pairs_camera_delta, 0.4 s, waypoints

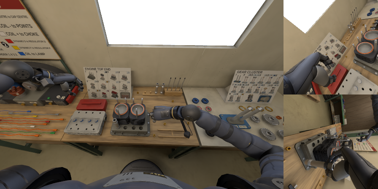R 90 120 590, -12 5 99, -98 16 -12, 18, tips 15 29 124, 24 62 125, 6 61 125, -10 42 56, -22 42 51. L -359 -17 524, 0 65 76, -44 68 -58, 24, tips 15 -27 124, 24 -67 125, 6 -67 125, -10 -40 66, -22 -39 59. Base. Head 2 49. Camera 740, 0 -65 -76

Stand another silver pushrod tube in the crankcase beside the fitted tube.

R: position x=-74 y=+36 z=-28 rotation rx=-0.7 ry=-4.8 rz=-5.7 grip=-14 thumb thumb_x=+1 thumb_y=+11 thumb_z=-3 index index_x=-1 index_y=-6 index_z=-2 middle middle_x=+0 middle_y=-5 middle_z=-2 ring ring_x=+1 ring_y=-1 ring_z=+1 little little_x=+1 little_y=-1 little_z=+1 | L: position x=+0 y=+0 z=+0 rotation rx=+0.1 ry=+0.3 rz=+0.5 thumb thumb_x=+0 thumb_y=+0 thumb_z=+0 index index_x=+0 index_y=+0 index_z=+0 middle middle_x=+0 middle_y=+1 middle_z=+0 ring ring_x=+0 ring_y=+0 ring_z=+0 little little_x=+0 little_y=+0 little_z=+0 | base forward=+0 left=+0 turn_left=+0.0
